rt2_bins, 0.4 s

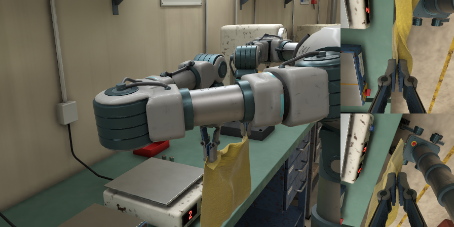R 279 -90 275, 0 0 -100, -92 -40 0, 3. L 287 141 278, 0 -1 -100, -100 1 0, 3. Base. Camera -74 885 622, 52 -81 -27, -85 -53 -4

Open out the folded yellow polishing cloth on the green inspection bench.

0 128 128 128 128 128 128 254 128 128 128 128 128 128 255 128 128 128
